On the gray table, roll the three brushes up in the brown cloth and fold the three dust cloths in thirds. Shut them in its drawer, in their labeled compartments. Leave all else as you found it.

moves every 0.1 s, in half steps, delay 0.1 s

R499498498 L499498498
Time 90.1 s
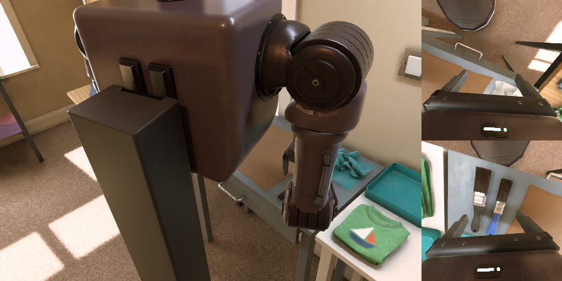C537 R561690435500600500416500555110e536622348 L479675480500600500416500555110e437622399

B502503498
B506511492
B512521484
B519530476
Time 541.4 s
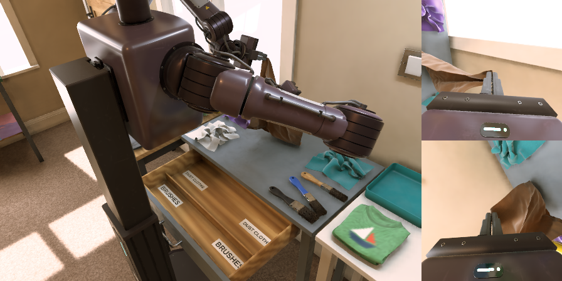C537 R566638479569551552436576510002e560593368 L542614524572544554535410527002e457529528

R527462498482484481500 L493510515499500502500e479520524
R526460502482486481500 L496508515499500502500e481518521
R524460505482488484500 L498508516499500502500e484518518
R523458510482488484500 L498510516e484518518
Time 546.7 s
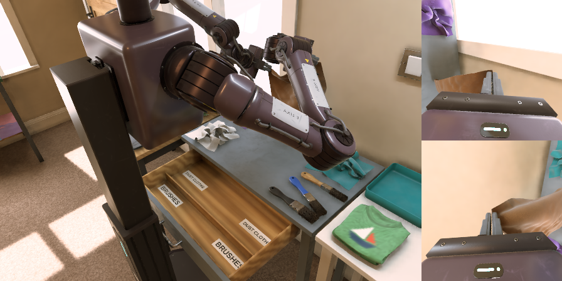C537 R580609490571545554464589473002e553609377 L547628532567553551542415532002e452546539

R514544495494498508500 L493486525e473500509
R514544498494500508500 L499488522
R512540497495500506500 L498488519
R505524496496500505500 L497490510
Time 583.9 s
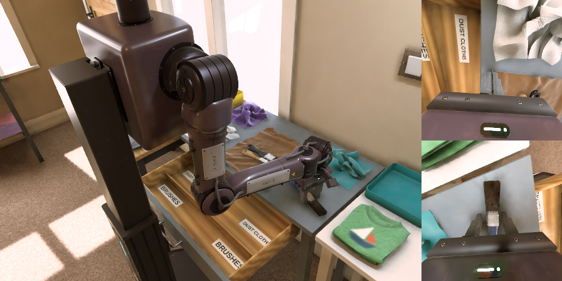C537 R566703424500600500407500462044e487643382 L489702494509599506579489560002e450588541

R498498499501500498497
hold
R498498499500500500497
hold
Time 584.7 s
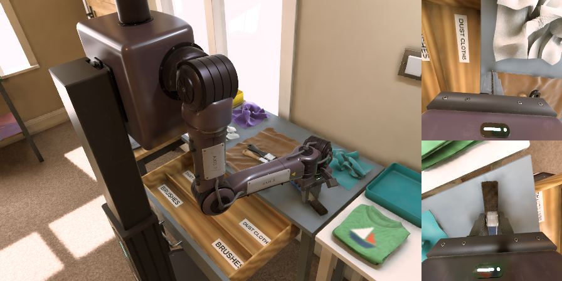C537 R566704424500600500407500462032e487643382 L489702494509599506579489560002e450588541

R498498499500500500497
hold
R498498499500500500497
hold
R498498499500500500497
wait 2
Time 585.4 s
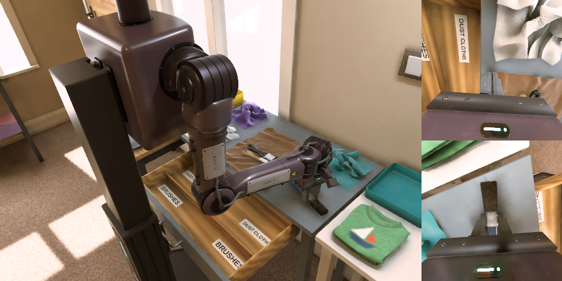C537 R566703424500600500407500462027e487643382 L489702494509599506579489560002e450588541

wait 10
R497468500502498497500
R494440508505496494500
R484446528503492492500
R475468549502490494500
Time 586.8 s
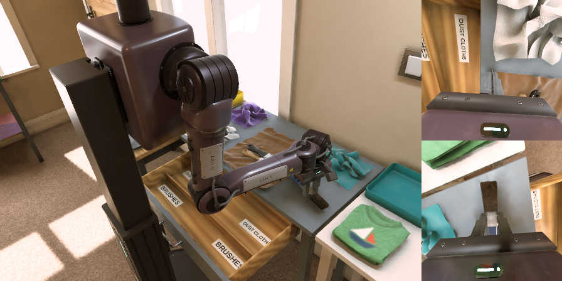C537 R565696426503600502408504460027e484643383 L489702494509599506579489560002e450588541

R472478557502488497500
R473478558502488497500
R473478558504488495500
R472480557504488495500
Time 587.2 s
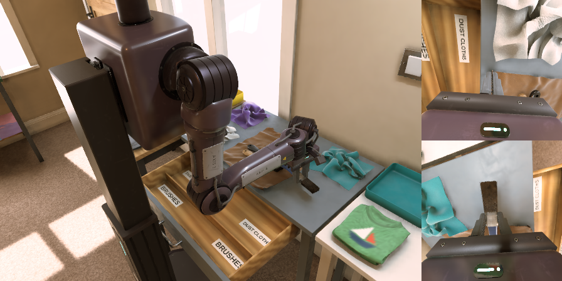C537 R559690440507600504413508451027e485643382 L489702494509599506579489560002e450588541

R468488559501488498500
R467496560500490500500
R468502561500490500500
R469502560500490500500
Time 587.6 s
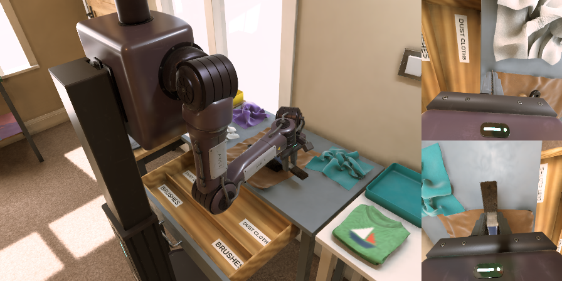C537 R552689453507600505417509444027e489643384 L489702494509599506579489560002e450588541

R468500559500490500500
R467500560501490498500
R467502560501490498500
R467504560499490502500
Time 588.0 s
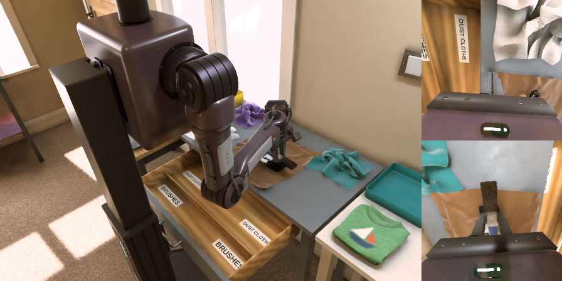C537 R546690465508600505421509439027e493643386 L489702494509599506579489560002e450588541

R464518560495492506500
R462534559492492511500
R475534536494496511500
R492524511498498506500
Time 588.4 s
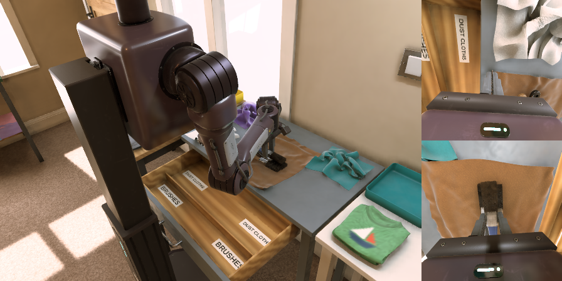C537 R538695478502600500425502434027e498642396 L489702494509599506579489560002e450588541

R498512496
hold
hold
hold
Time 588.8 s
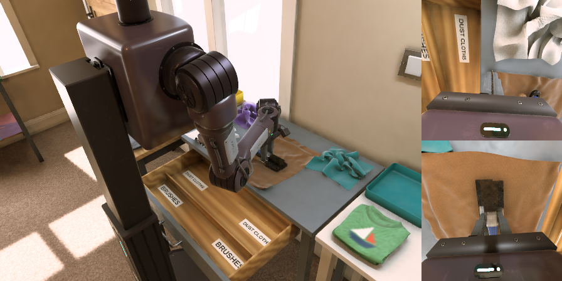C537 R538698479501600500425500434027e498641398 L489702494509599506579489560002e450588541

hold
hold
R501498498
hold
hold
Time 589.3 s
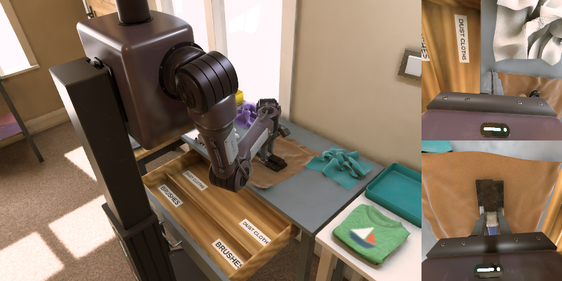C537 R538698479501600500425500434027e498641398 L489702494509599506579489560002e450588541

hold
R500502497
R500504497
R498506496
R498504496502502501500
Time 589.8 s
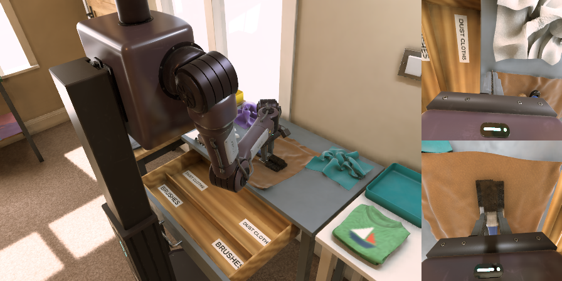C537 R538698479501600500425500434027e499641398 L489702494509599506579489560002e450588541

R500502497
R498498499500500500500
R498498499
hold
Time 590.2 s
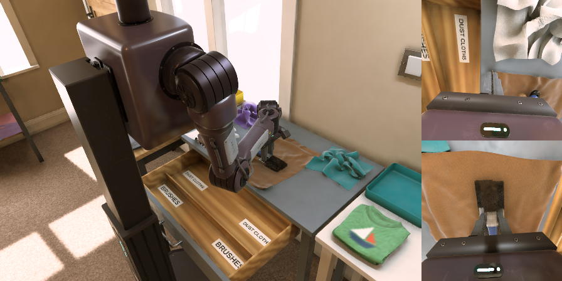C537 R538699479500600500425500434027e498641398 L489702494509599506579489560002e450588541

R500500497500500500511
R500498497
hold
hold
hold
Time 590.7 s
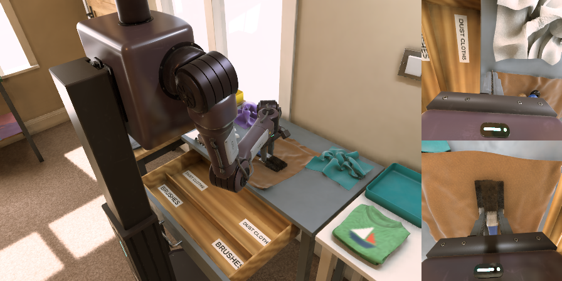C537 R538699479500600500425500434036e499641398 L489702494509599506579489560002e450588541

hold
hold
hold
hold
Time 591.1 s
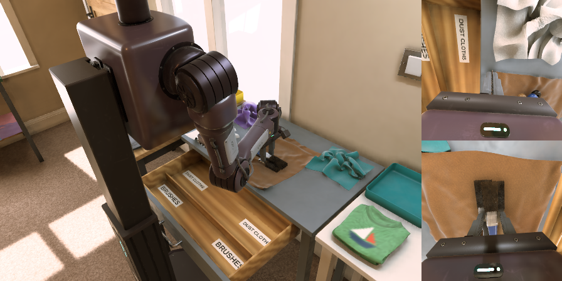C537 R538699479500600500425500434038e499641398 L489702494509599506579489560002e450588541

hold
hold
hold
hold
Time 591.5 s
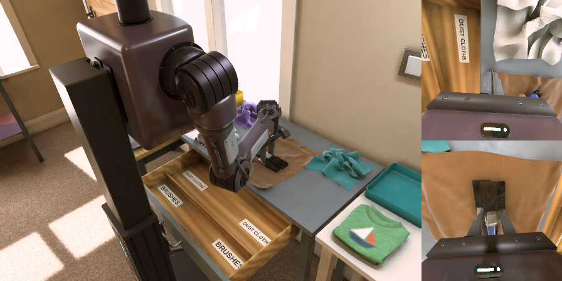C537 R538699479500600500425500434038e498641398 L489702494509599506579489560002e450588541

R500470497504500495503
R499446492508500493500
R495456471508502493500
R490478450504504495500
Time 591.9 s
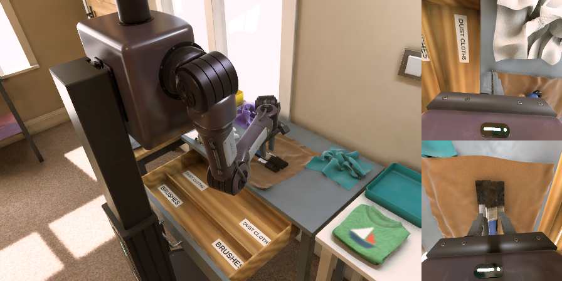C537 R538692478503600504425505434038e497642396 L489702494509599506579489560002e450588541

R489488439502504497503
R489488439502502497496
R489490439502502497500
R488492440502504497500
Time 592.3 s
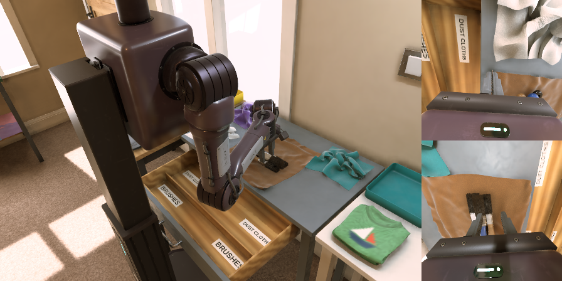C537 R536689465507600506424509436041e491643385 L489702494509599506579489560002e450588541

R488502440
R487512442500502500500
R484518442499504502500
R485520441
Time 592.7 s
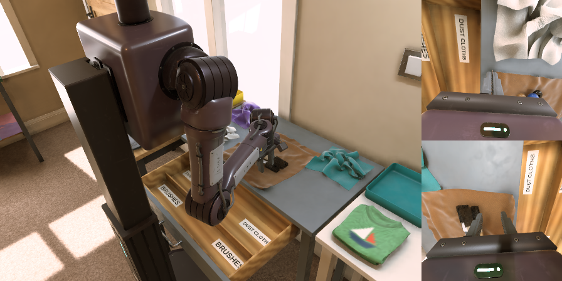C537 R532691451507600506422510438038e482641370 L489702494509599506579489560002e450588541

R485518441499504502500
R484516445
R488510466
hold
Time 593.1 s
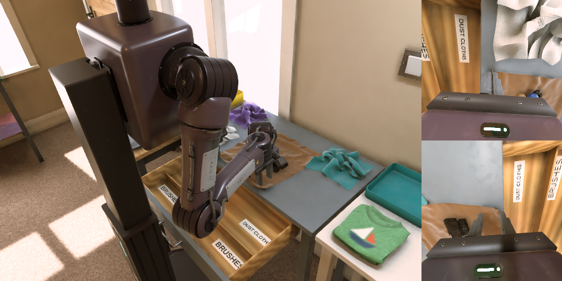C537 R529694440507600506421509440037e478639363 L489702494509599506579489560002e450588541

hold
R500500500500500500503
hold
hold
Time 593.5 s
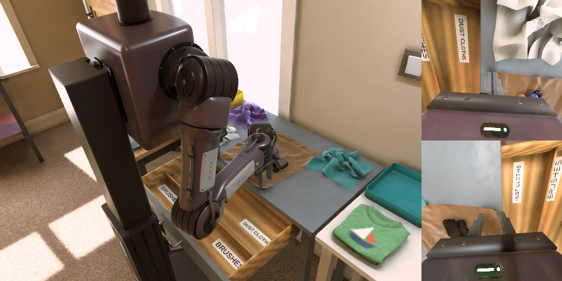C537 R530694440507600506421509440037e477638362 L489702494509599506579489560002e450588541

R497510498499500502500
R497524500498500503496
R499528502498500503500
R499526502496500502500
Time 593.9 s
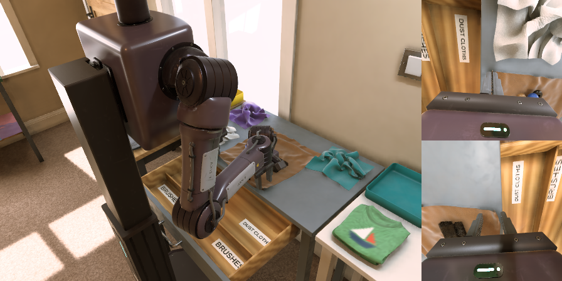C537 R529698440505600505421507440040e478639363 L489702494509599506579489560002e450588541

R499526502496502502500
R499524502498502503500
R497514500
hold
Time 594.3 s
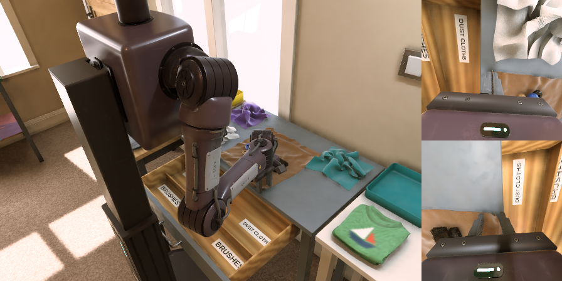C537 R529703441503600502420504440036e481639364 L489702494509599506579489560002e450588541

hold
R500498497500500500496
hold
hold
R498500499
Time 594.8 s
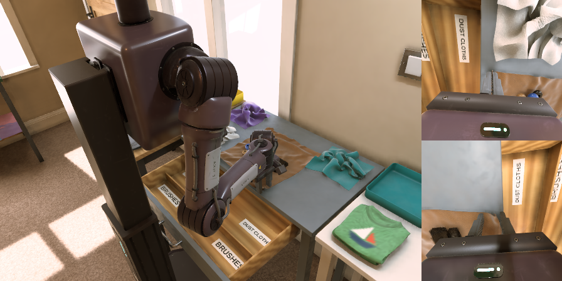C537 R529703441503600502420504440036e480639364 L489702494509599506579489560002e450588541

hold
R498500499500500500496
hold
R498498499500500500496
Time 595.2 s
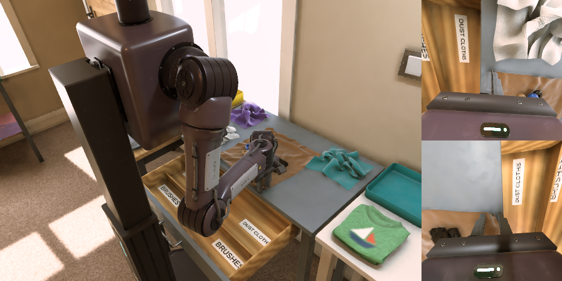C537 R529704441503600502420503440028e480639364 L489702494509599506579489560002e450588541

hold
R498498499500500500496
hold
R498500499500500500496
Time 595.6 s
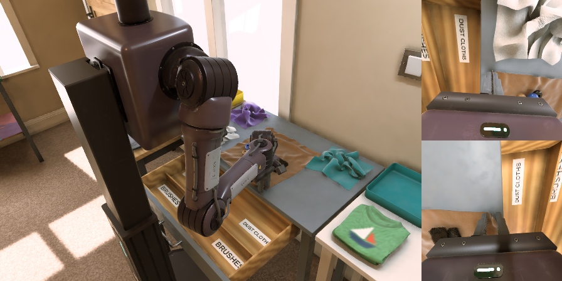C537 R529703441503600502420503440020e480639364 L489702494509599506579489560002e450588541

hold
R501500498500500500496
hold
R498498499500500500497
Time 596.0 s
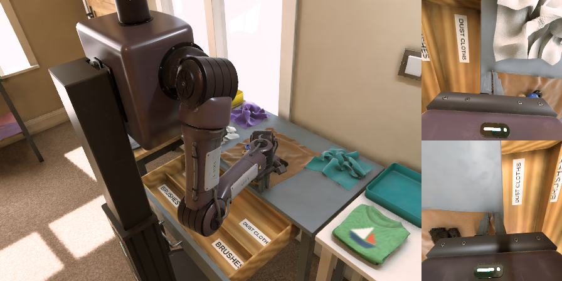C537 R529704441503600502420503440012e480639365 L489702494509599506579489560002e450588541

hold
R498498499500500500497
hold
hold
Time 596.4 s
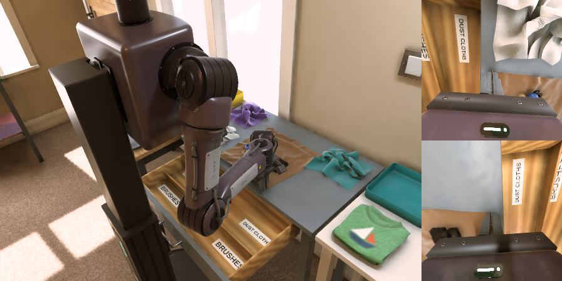C537 R529703441503600502420503440004e480640365 L489702494509599506579489560002e450588541

hold
R500500497500500500497
hold
hold
hold
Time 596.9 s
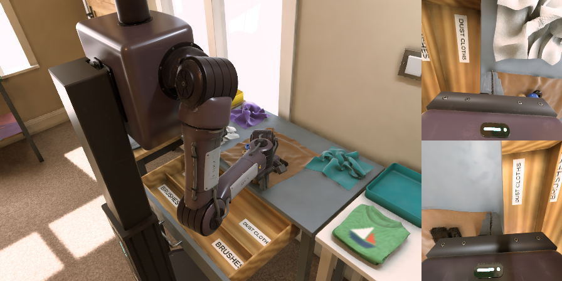C537 R529703441503600502420503440002e480640365 L489702494509599506579489560002e450588541

hold
R497502498500500500505
hold
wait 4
R501486498504500495500 L502488501
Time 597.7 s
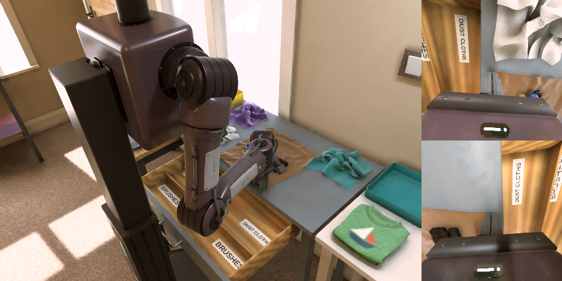C537 R529703441503600502420503440002e480639365 L489702494509599506579489560002e450588541

R504474501507500490500 L505478504502500497500
R503468502508498489500 L505472504
R505466504508498489500 L506472502504500498500
R511464506508500489500 L511468506505500496500
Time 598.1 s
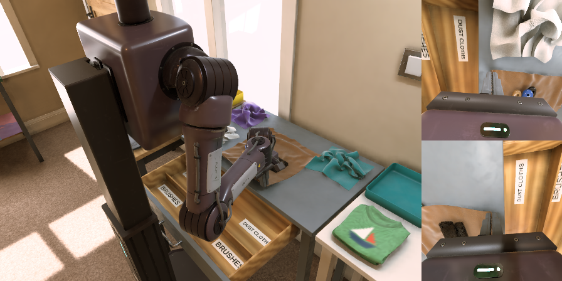C537 R530698441509599507421511440002e482638360 L490697495510599508579487560002e449586542

R517464511509500492500 L517466508505500494500
R520464510506500492500 L522464511506500492500
R521464511505500494500 L521464511506500492500
R526468515505500494500 L525470514506500492500
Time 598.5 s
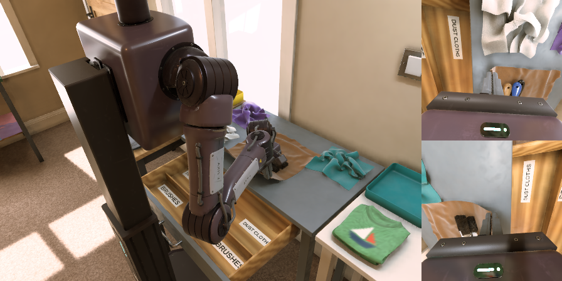C537 R534690443516598512422520441002e484638357 L494690497515598512578481559002e449583543

R529474517506500492500 L529476517505500494500e507482500
R534478518506500492500 L533478520505500494500e508482499
R534480518506500492500 L535478520506500492500e508484499
R534486521505500494500 L535486520505500494500
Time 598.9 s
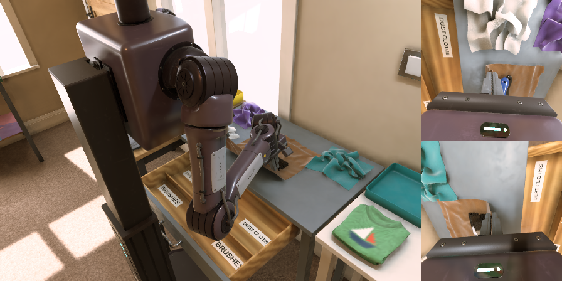C537 R542684448521596516423527442002e487639361 L502684501521596516577473558002e450578543

R536494522504500495500 L537496521504500495500
R537498524504500495500 L536500522504500495500
R536500522504500495500 L536500522
R534506518 L535506520
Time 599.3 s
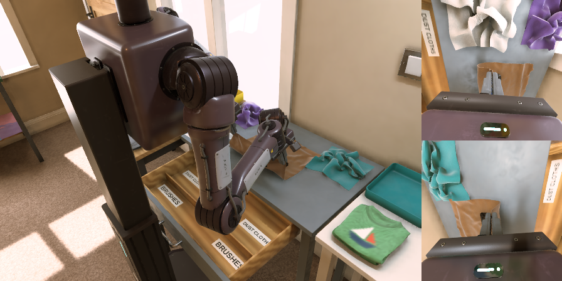C537 R549684453524595518424530442002e490641365 L509684506524595518576470557002e451578543

R532514517 L531514519501500498500
R529518517 L528518516
R529518517 L528518516
R523522515499500502500 L523522515499500502500e516506492
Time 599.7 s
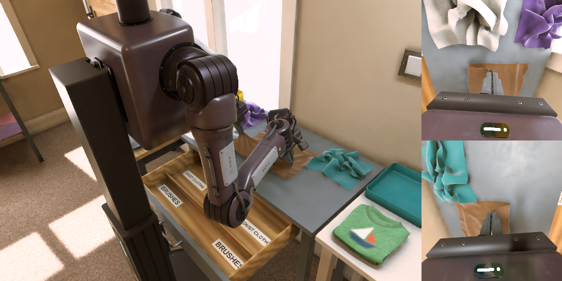C537 R557688458525595519424531442002e497642371 L517688511524595519576469557002e454580541

R517526511e512502524 L517528511e518510489
R516528509498500503500e511502521 L516530509498500503500
R514530508 L514528508
R511526506498500503500 L510524507498500503500
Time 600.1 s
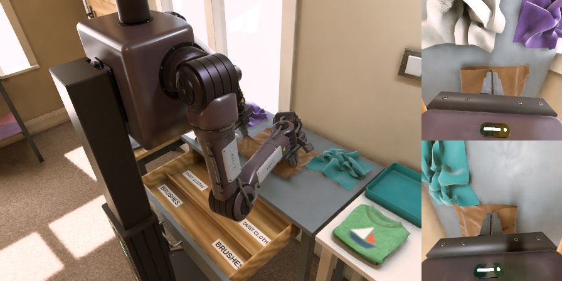C537 R561693460522596517424528442002e498642375 L521693513522596517577472558002e457582539

R504522501498500503500 L503522502498500503500
R500520500498500503500 L502520501498500503500
R500520500498502503500 L500520500498500503500
R500510500 L498512499
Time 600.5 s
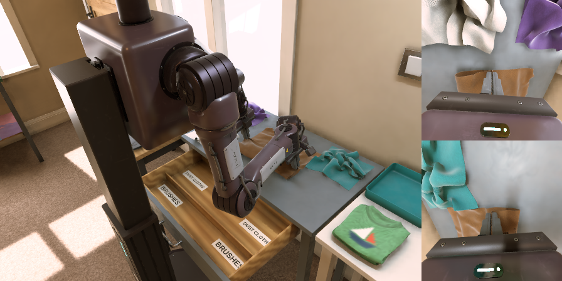C537 R562699461520597515423525442002e501642378 L522699514519597515578476558002e459585537

R500502500
hold
hold
R500504500499498502500 L502502501499498502500
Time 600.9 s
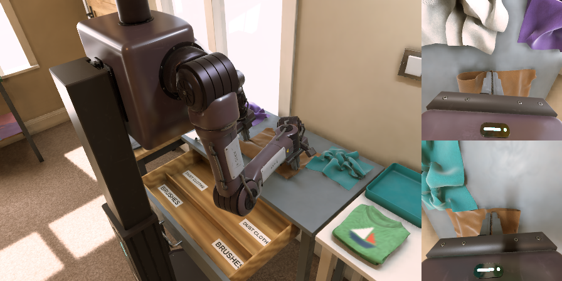C537 R562700461519597515422524442002e501642379 L522700514519597515578476558002e459586537

R503508500496498502500 L505506504498498503500
R503510500496500502500 L505510506498500503500
R503508500498500503500 L504508505498500503500
L500504503
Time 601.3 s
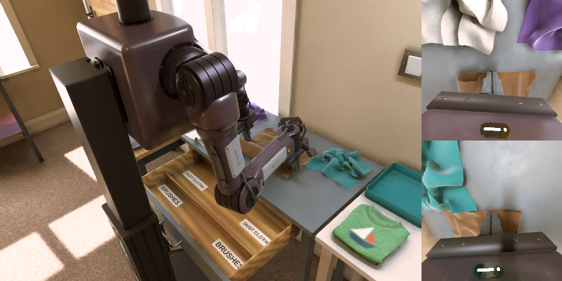C537 R563702461517598513422522441002e502642380 L523702515517598513578478559002e460587536

hold
hold
R498500499
hold
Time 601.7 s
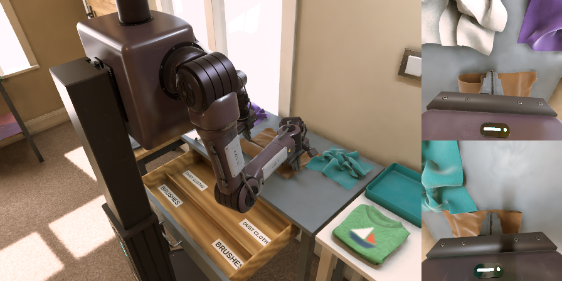C537 R563702461517598513422521441002e502642381 L523702515517598513578479559002e461587536

hold
hold
R500500497500500500515 L498498499500500500516
hold
hold
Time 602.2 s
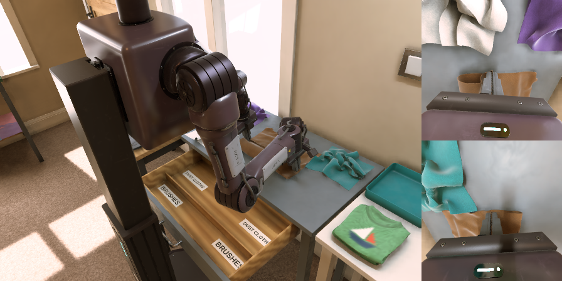C537 R563702461517598513422521441002e502642381 L523702515517598513578479559002e461587536

R498498499
hold
hold
hold
